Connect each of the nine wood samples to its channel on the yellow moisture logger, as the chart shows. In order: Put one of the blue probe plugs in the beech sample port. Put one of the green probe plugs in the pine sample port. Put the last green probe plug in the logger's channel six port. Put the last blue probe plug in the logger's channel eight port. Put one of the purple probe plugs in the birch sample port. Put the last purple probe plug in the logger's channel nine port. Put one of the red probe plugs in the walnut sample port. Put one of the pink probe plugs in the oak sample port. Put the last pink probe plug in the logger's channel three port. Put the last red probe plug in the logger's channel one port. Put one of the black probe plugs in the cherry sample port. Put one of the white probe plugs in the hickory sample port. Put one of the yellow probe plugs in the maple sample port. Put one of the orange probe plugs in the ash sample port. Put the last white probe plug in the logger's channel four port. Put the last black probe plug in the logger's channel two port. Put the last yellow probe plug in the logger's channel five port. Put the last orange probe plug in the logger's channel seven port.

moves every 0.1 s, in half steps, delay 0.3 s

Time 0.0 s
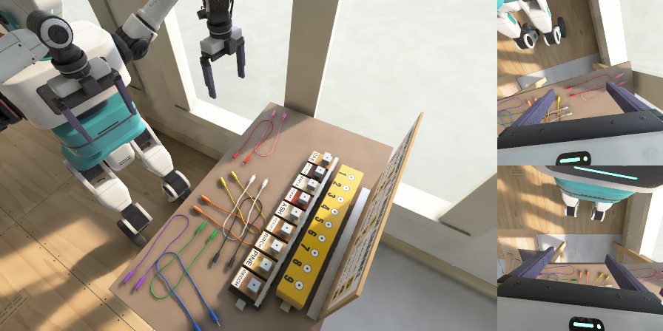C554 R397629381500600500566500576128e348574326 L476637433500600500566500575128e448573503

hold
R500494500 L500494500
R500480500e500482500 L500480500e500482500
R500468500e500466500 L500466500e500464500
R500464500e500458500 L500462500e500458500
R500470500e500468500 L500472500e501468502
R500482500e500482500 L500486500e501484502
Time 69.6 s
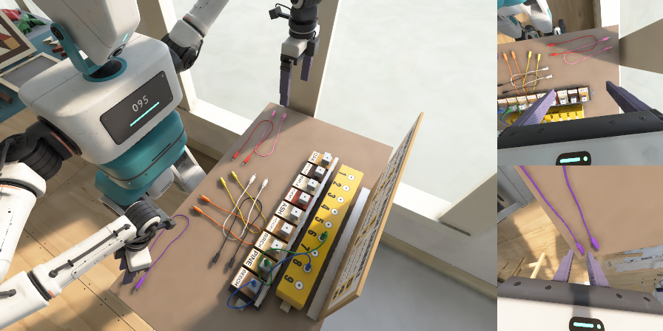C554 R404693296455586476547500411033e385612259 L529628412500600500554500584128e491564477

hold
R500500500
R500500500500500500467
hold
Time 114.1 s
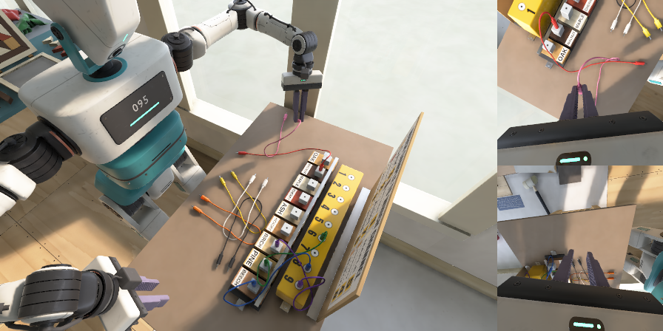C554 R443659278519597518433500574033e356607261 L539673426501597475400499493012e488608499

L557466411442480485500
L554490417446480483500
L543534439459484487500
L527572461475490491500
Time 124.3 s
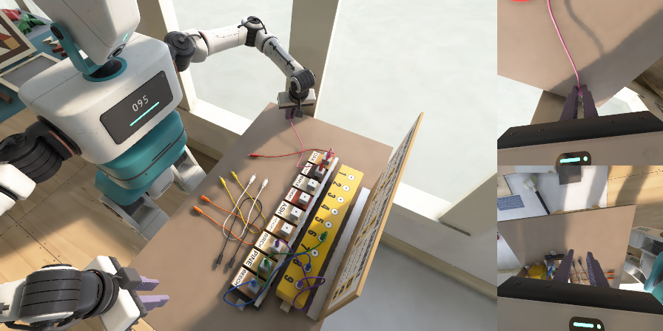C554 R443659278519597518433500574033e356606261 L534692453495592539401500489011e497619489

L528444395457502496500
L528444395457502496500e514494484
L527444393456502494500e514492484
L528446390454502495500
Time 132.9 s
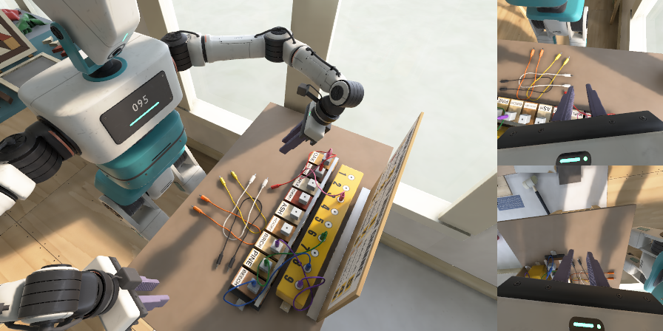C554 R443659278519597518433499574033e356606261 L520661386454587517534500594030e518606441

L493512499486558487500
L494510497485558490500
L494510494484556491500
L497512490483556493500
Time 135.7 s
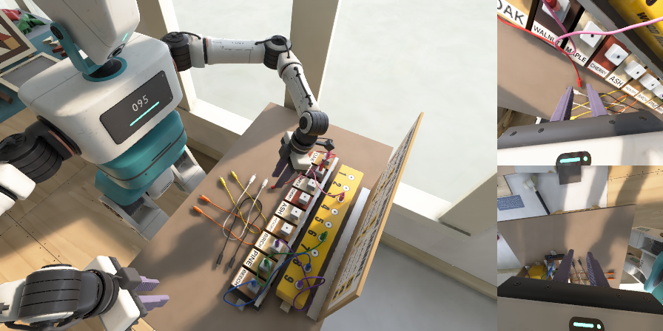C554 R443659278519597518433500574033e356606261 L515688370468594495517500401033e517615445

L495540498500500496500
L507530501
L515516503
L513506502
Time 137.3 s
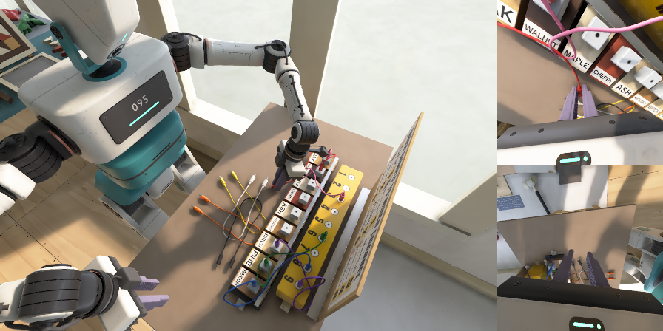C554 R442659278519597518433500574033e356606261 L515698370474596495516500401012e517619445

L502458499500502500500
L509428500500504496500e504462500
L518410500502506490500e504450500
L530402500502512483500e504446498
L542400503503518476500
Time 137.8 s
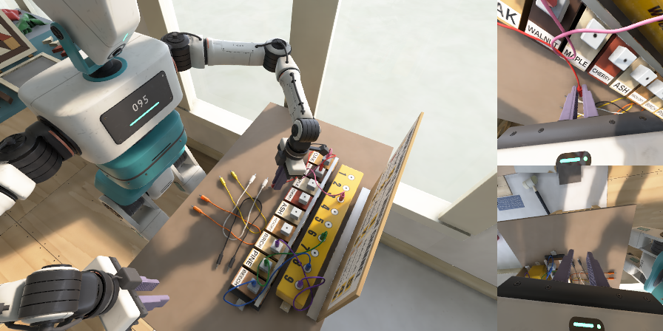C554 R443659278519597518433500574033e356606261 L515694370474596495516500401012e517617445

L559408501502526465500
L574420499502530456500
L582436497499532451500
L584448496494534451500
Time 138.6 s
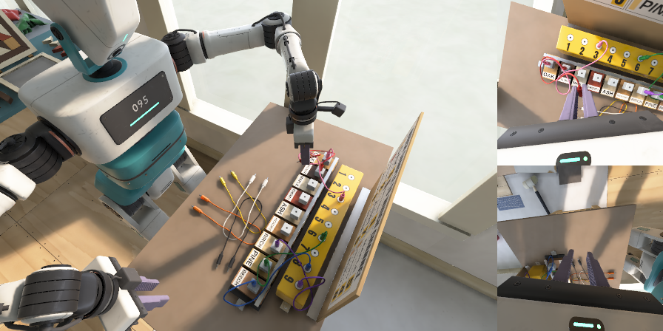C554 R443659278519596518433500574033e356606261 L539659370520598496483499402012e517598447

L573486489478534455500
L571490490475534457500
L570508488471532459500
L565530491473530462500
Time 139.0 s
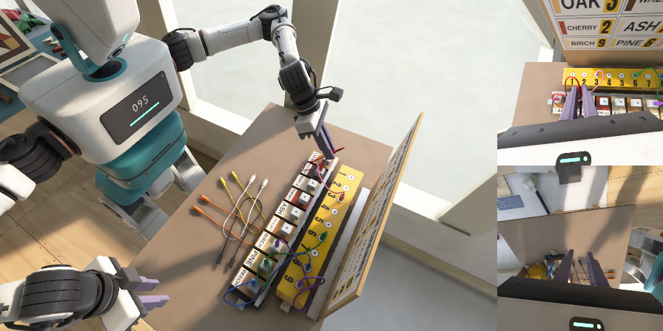C554 R443659278519596518433500574033e356606261 L554652368547586480462499408012e514599458

L551556494479522473500
L535576497487514484500
L520572499492508493500
L508556498
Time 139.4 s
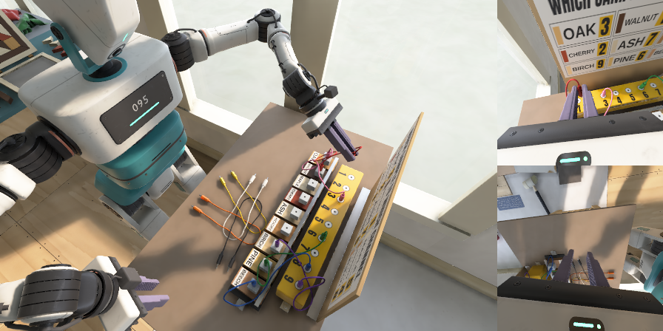C554 R443659278519596518433500574033e356606261 L571654365563559450438500422012e510607472

L502530499
hold
hold
hold
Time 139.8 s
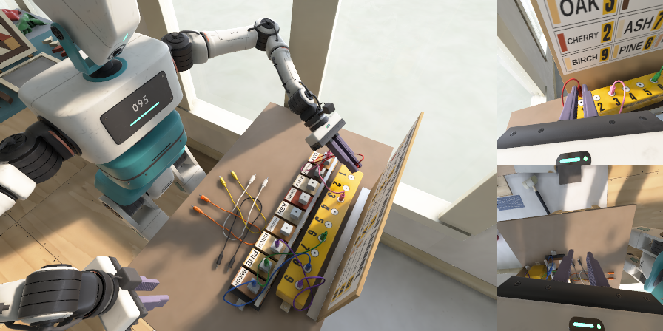C554 R443659278519597518433500574033e356606261 L576668365563550441432500427012e509615473

L504510503
L509520504
L506524503
L503522501
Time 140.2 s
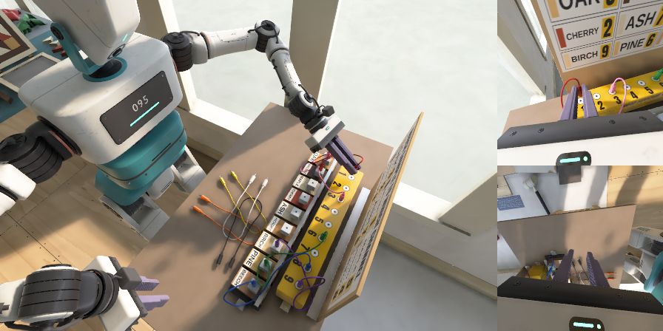C554 R443659278519597518433500574033e356606261 L576669365563551441432499427012e509616473

L500520500
L500522500
hold
hold
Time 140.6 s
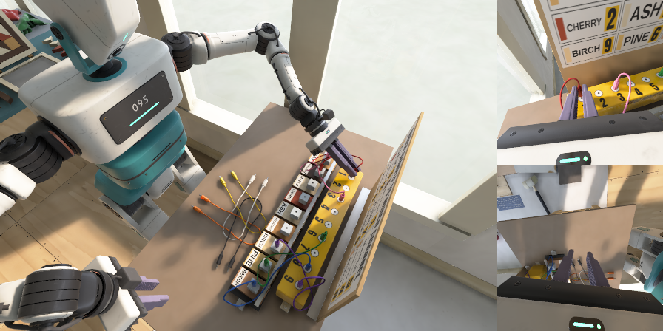C554 R442659278519596518433500574033e356606261 L577673365563550441432499427012e509618472

hold
hold
L502512499
L502502499501500502500
L502490499497500495500
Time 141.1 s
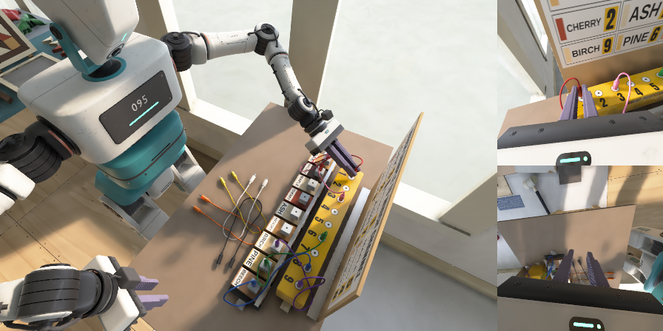C554 R442659278519596518433500574033e356606261 L577673365564549441432500427012e509619473

L502486499492500489500
L502496499490500489500
L500512500
L501518502
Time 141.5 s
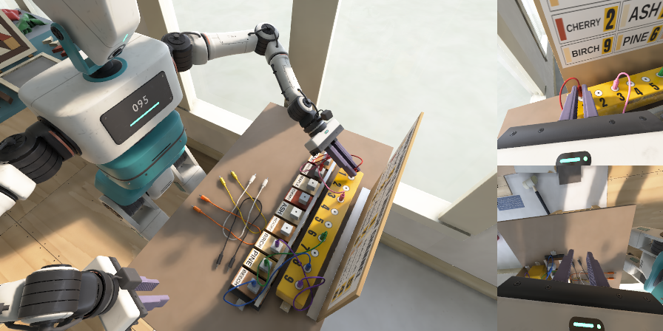C554 R442659278519597518433500574033e356606261 L577672365565547440432500427012e508619473

L501524502500500500500
hold
L503526501
hold
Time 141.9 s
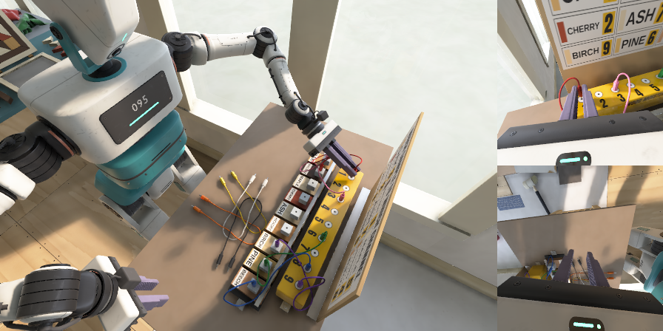C554 R442659278519596518433500574033e356606261 L577673365567541438432500427012e507622474

hold
L503512501
L503500501505500504500
R502500499 L503496501511498512500
L502496499517498518500
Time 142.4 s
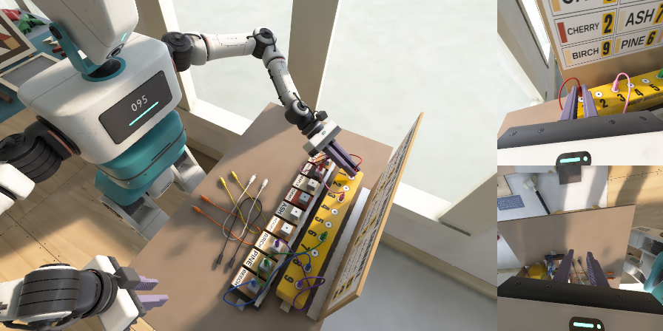C554 R442659278519596518433500574033e356606261 L577673365567541438432500427012e507623474

L499502498517500518500e517454477
L500512500514502513500
L500518500
L498520501
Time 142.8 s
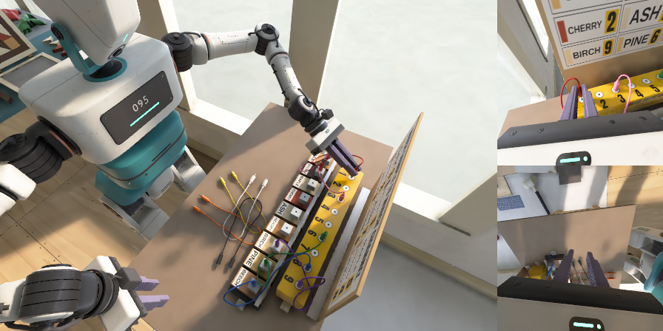C554 R442659278519597518433500574033e356606261 L577672365564550442433499426012e509617472

L499518503
hold
L501516502
hold
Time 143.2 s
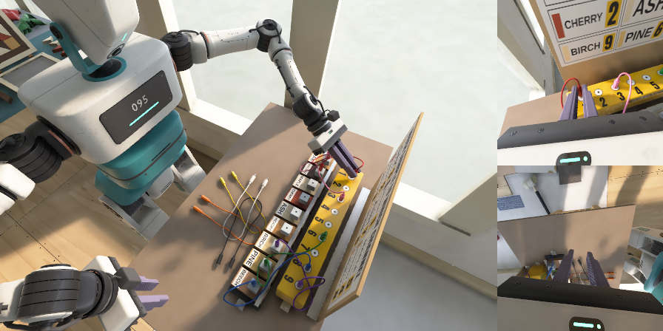C554 R442659278519596518433500574033e356606261 L577674365560557444432500427012e511614470

hold
L501520502505498504500
L503526501506498508500
L503534501507500510500
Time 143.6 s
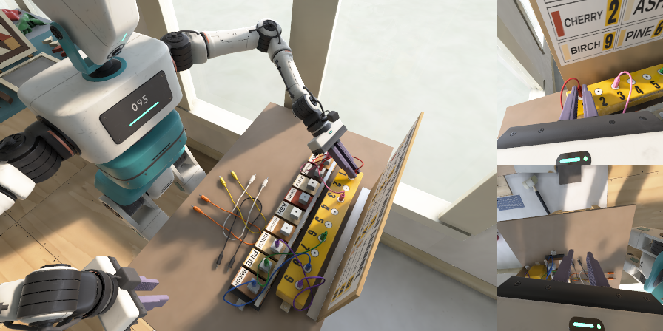C554 R442659278519596518433500574033e356606261 L577675365560557444432500427012e511614470

L503540501510500511500
L503542501
L503542501505498504500
L500542504496500497500
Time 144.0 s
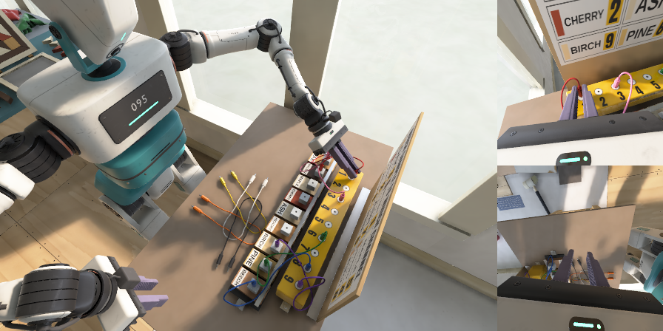C554 R442659278519596518433500574033e356606261 L577675365559559445432500427012e511613468

L498542505490500489500
L500542504493500495500
L501538502
L501526502
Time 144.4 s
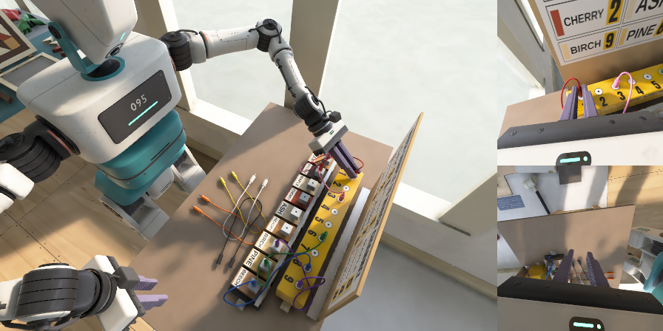C554 R442659278519596518433500574033e356606261 L577675365560558445432500427012e511614469

L501516502
L501508502
L501500502
hold
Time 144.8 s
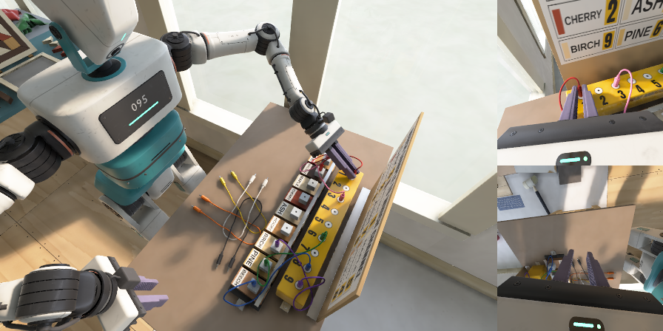C554 R442659278519596518433500574033e356606261 L577676365562552442432500427012e510618471

L501498502504498503500
hold
hold
L503506501505500504500
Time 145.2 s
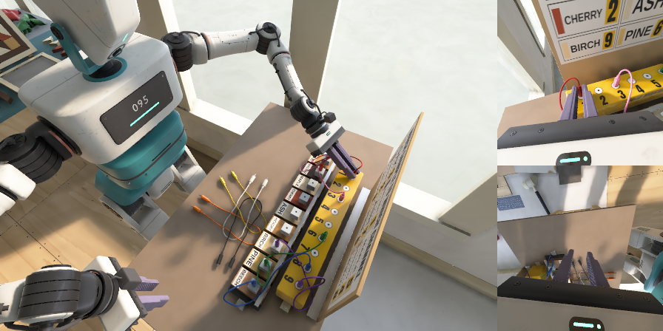C554 R442659278519597518433500574033e356606261 L577676365562553442432499427012e510617471

L503514501506500508500
L503520501509500509500
L504526500509498509500
L504528500
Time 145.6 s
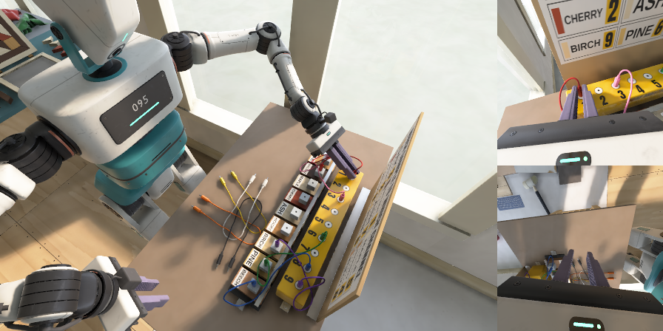C554 R442659278519597518433500574033e356606261 L577676365561555443432500427012e510616471

hold
hold
L503528501500500500500
L502528504495500496500
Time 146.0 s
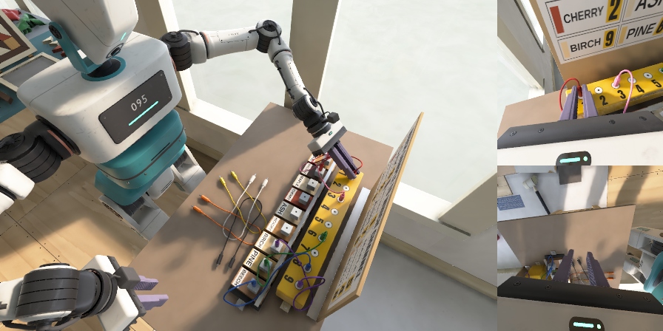C554 R442659278519596518433500574033e356606261 L577676365560558445432500427012e511615469

L502528504494500492500
L500524504493500490500
hold
hold
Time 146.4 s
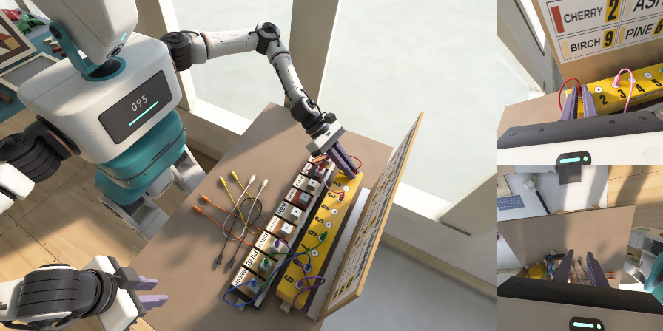C554 R442659278519596518433500574033e356606261 L577676365562553442432500427012e510617470

hold
L503518501503498505500
L503510501506498508500
L504504500508500507500
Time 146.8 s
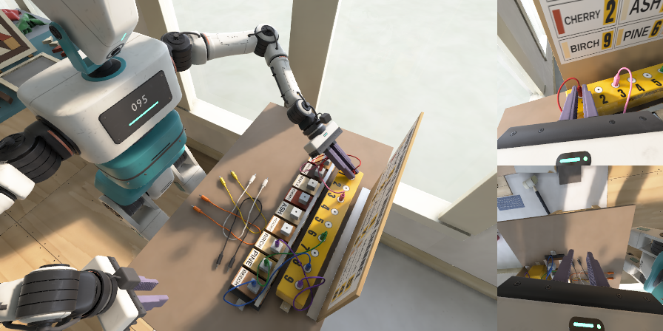C554 R442659278519596518433500574033e356606261 L577676366564549440432500427012e509620472

L503496501506500506500
L503494501
hold
hold
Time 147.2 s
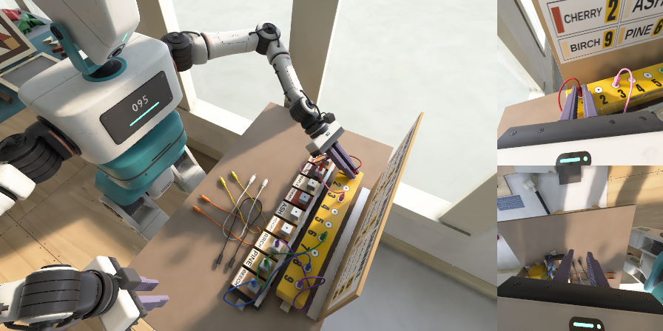C554 R442659278519597518433500574033e356606261 L577676365562553442432500427012e510617471

L503498501
L501502502502500499515
L501504502
hold
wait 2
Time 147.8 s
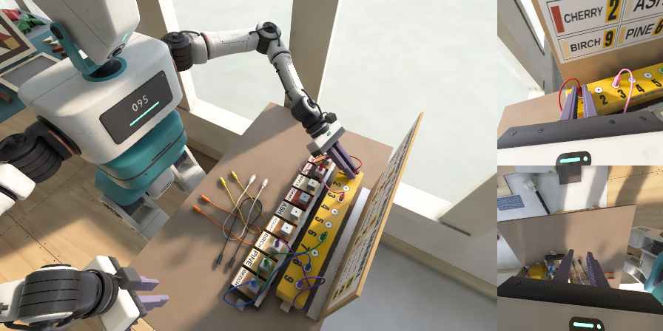C554 R442659278519596518433500574033e356606261 L577676365561555443432500427012e510616471

hold
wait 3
L489484508
L477466521
L462446536
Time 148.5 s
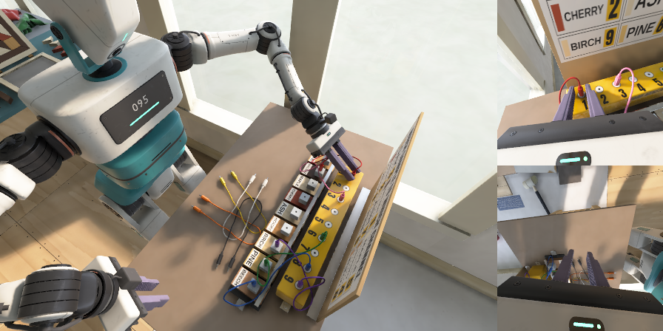C554 R443659278519597518433500574033e356606261 L577677366561555443432500427027e510616471

L453432543
L452420541502496504500
L450420533505488509500
L438444506512474519500
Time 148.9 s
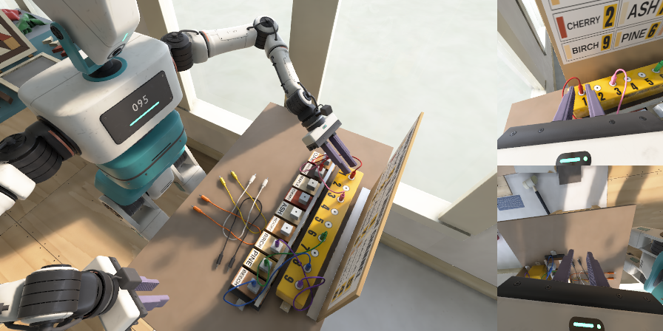C554 R443659278519597518433500574033e356606261 L574672369561555443432500427027e507613477

L424470479518462526503e548462423
L411494463521456532500
L403508461520454534500
L395514460517454536500
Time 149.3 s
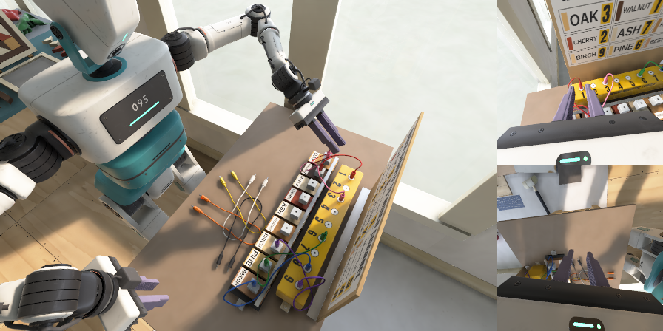C554 R442659278519597518433500574033e356606261 L561655377563561452440498420027e504607482

L394512458512454536500
L395512456509452538500
L397514450505452540500
L403512445503454539500
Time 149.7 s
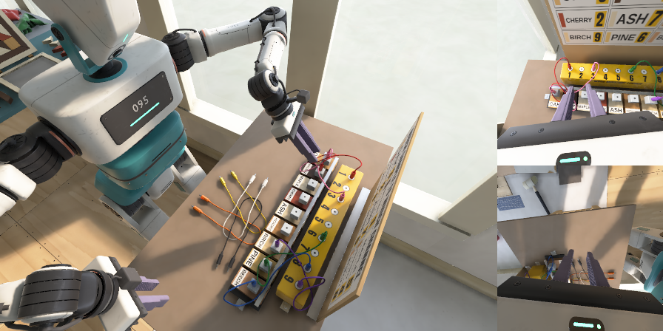C554 R443659278519597518433500574033e356606261 L540655369556581481469499405030e515600455

L407510440498454539500e490506408
L415510437493454538500e488508425
L421510431490454537503
L427510426486454537500
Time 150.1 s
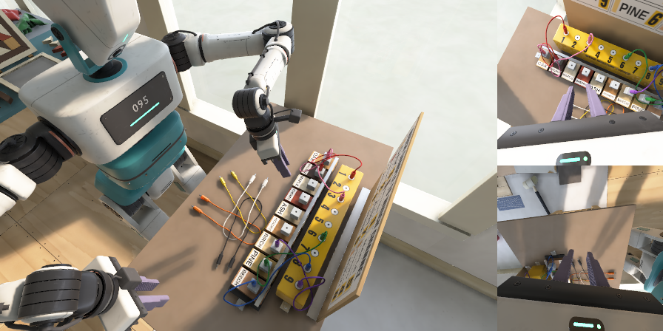C554 R442659278519597518433500574033e356606261 L521657359536593500501499400030e517599429

L433508420483454536500
L440506416479454534500
L446508411478454532500e492530477
L450514409475454529500e493532483
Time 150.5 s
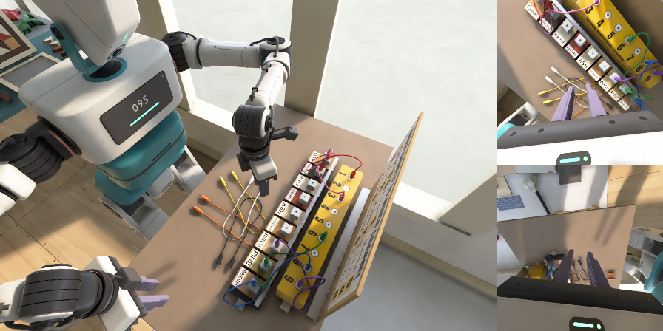C554 R442659278519597518433500574033e356606261 L500660343504600502540500408030e514602415

L452524410471454527500
L458548420471460522500
L467568434475466518500
L477584451481474512500
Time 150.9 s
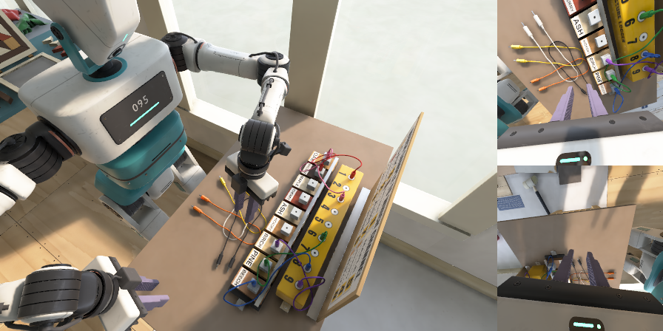C554 R443659278519597518433500574033e356606261 L489661326484598487566500425033e512609408

L483588464486482507500
L488576477488488504500
L493556486492492502500e495528507
L498530492494496501500e498512505
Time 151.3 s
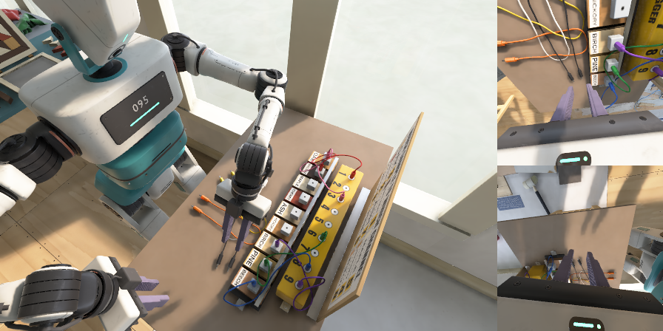C554 R443659278519597518433500574033e356606261 L480675309477590462586501449033e510622408

Le499506503
hold
hold
L500514500500496500500
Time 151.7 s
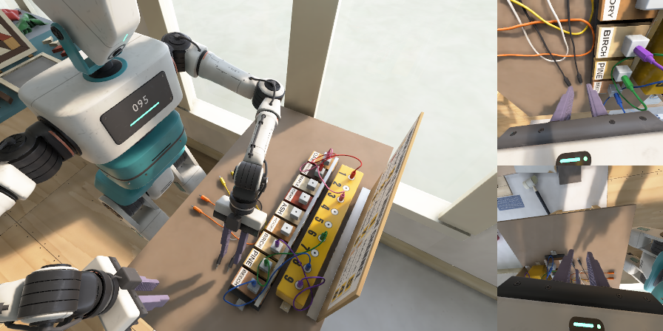C554 R443659278519597518433500574033e356606261 L478687306477587456589501454033e509630409

L500528500500494500500
L500536500500492500500
L501536497
L499532498500496500500
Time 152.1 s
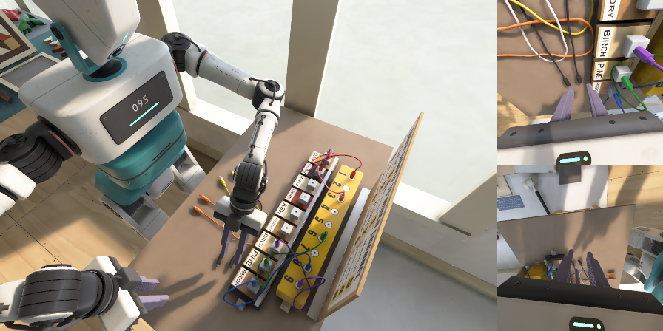C554 R442659278519597518433500574033e356606261 L479688305478586455590500455033e509630410

L500526500
L501514502
hold
L500504500502500499467
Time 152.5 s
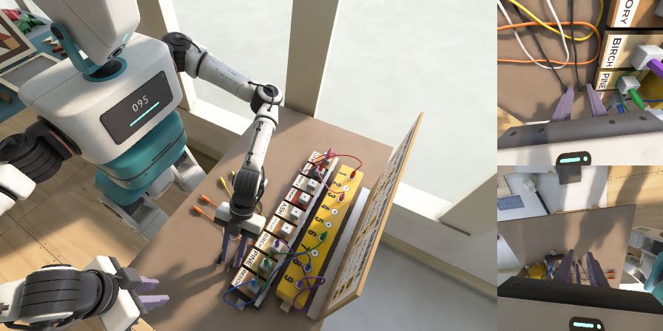C554 R442659278519597518433500574033e356606261 L479695305479586454591500459033e507634410

hold
hold
hold
hold
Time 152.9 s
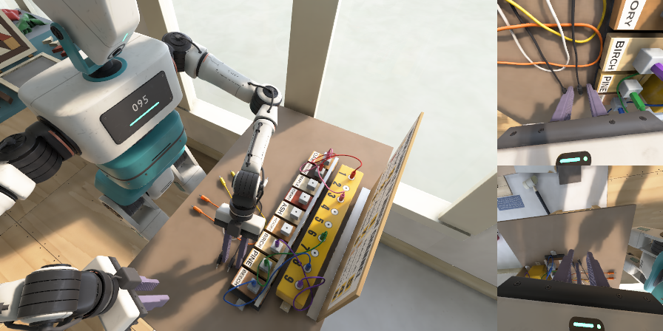C554 R442659278519597518433500574033e356606261 L479697305480586454592500460033e507635410

hold
hold
hold
L500482500
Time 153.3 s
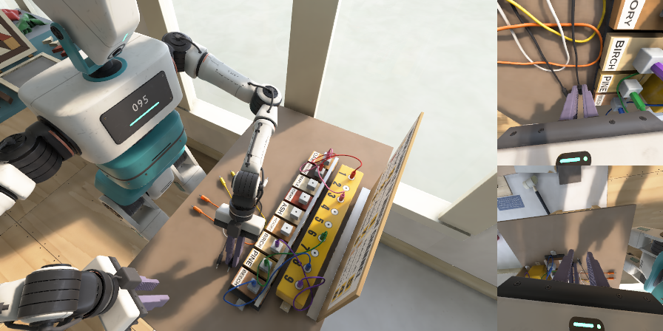C554 R442659278519597518433500574033e356606261 L479697305480587454592500460011e507635410

L501456502502502499500
L505426509507510496500
L508416523514518493500
L515434542524530485500
L526462558533540481500e501436472
